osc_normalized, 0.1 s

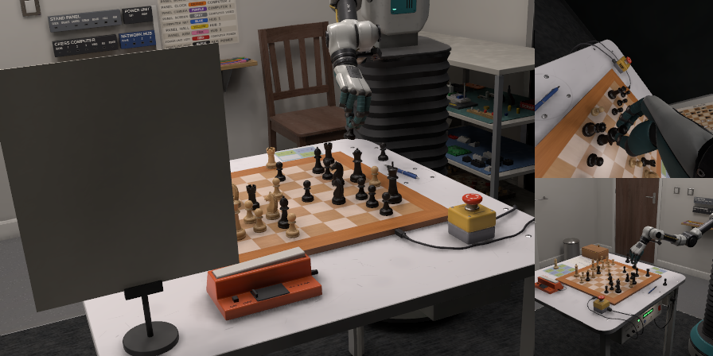R 712 -331 162, 7 -23 -97, 96 28 0, 8, tips 16 35 124, 24 59 125, 6 59 125, -11 42 56, -22 42 51. Base. Camera 2265 -697 591, -94 9 -33, 12 99 -7

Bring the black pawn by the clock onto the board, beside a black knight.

[0.000, 0.000, 0.000, 0.000, 0.000, 0.000, 1.00, 0.000, 0.000, 0.000, 0.000, 0.000, 0.000, 0.000, 0.000, 0.000, 0.000, 0.000, 0.000, 0.000, 0.000, 0.000, -0.035, -0.115, 0.034]
